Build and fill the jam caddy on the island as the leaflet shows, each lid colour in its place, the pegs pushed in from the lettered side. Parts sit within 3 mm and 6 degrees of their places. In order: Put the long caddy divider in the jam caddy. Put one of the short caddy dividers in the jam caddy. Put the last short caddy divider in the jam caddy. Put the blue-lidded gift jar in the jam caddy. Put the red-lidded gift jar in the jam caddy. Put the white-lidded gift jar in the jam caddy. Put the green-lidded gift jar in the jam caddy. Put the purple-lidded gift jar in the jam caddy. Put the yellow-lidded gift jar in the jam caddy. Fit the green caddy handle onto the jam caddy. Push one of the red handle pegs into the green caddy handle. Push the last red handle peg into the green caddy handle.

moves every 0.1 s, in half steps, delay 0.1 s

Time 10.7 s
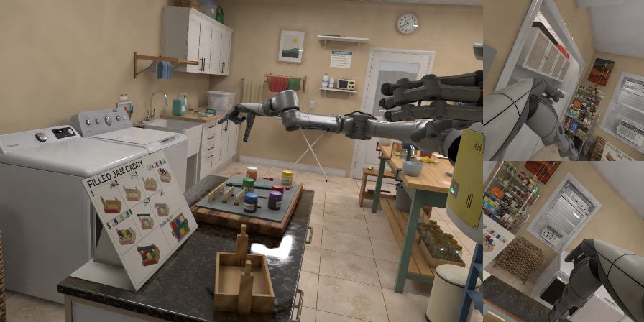C513 R498551589453587518417450524071t509490633i517608636m507547581r489544571e624540604 L556509367425534556566540564104t509510633i525388635m506387635r489387631e633579319

hold
hold
R504498502
R506496502
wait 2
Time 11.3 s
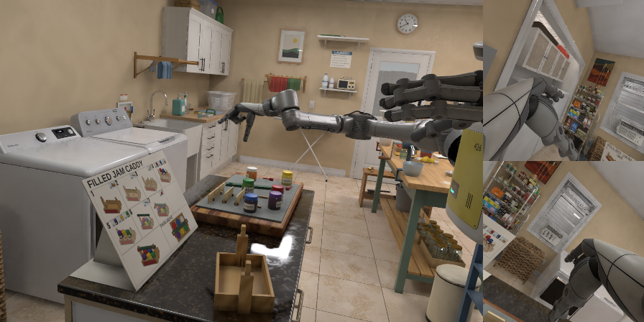C513 R498551589453587518417450524071t509490633i517608636m507547580r489544571e625540605 L556509367425534556566540564104t509510633i525388635m506387635r489387631e633579319

hold
R498516504500500496500t501504501i500501500
R493534507497500490500t501508501i499497500
R485556509493500485500t502510501i500494500
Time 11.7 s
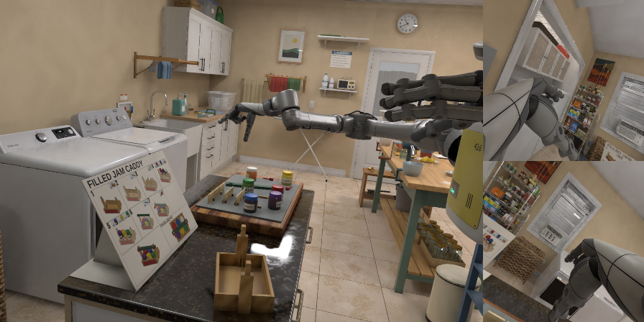C513 R498554589455588518416452524069t509492634i517608636m507547581r489544571e624541604 L556509367425534556566540564104t509510633i525388635m506387635r489387631e633579319

R479572512490500481500t502511500i500490500
R473590514490500477500t502509500i500490500
R471600518490502475500t502509500i500490500e457514469
R469602519490502473500t502509500i500490500
